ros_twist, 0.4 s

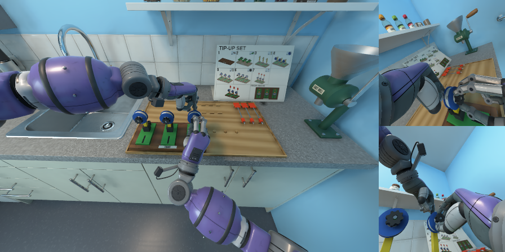R 494 -3 122, 100 0 3, -2 -48 88, 20, tips 14 28 125, 24 64 126, 6 64 126, -10 42 56. L 541 0 144, 15 -32 -93, -61 72 -34, 0, tips 21 -44 80, 17 -50 125, 6 -44 74, -10 -40 66. Base. Head 2 44. Camera 161 3 424, 72 3 -69, 4 -100 0

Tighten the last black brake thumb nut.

right_twist: {linear: {x: 0.000, y: 0.000, z: 0.000}, angular: {x: 0.15, y: 0.00, z: 0.00}}
right_gripper: {position: 0.030}
right_thumb: {thumb_x: -0.001, thumb_y: -0.015, thumb_z: 0.001}
right_index: {index_x: 0.000, index_y: 0.016, index_z: 0.000}
right_middle: {middle_x: 0.000, middle_y: 0.014, middle_z: 0.001}
right_ring: {ring_x: 0.000, ring_y: 0.001, ring_z: 0.003}
left_twist: {linear: {x: 0.000, y: 0.000, z: 0.000}, angular: {x: 0.00, y: 0.00, z: 0.00}}
left_gripper: {position: 0.000}
left_thumb: {thumb_x: 0.000, thumb_y: 0.000, thumb_z: 0.000}
left_index: {index_x: 0.000, index_y: 0.000, index_z: 0.000}
left_middle: {middle_x: 0.000, middle_y: 0.000, middle_z: 0.000}
left_ring: {ring_x: 0.000, ring_y: 0.000, ring_z: 0.000}
cmd_vel: {linear: {x: 0.000, y: 0.000}, angular: {z: 0.000}}
head: {pan: 0.00, tilt: 0.00}
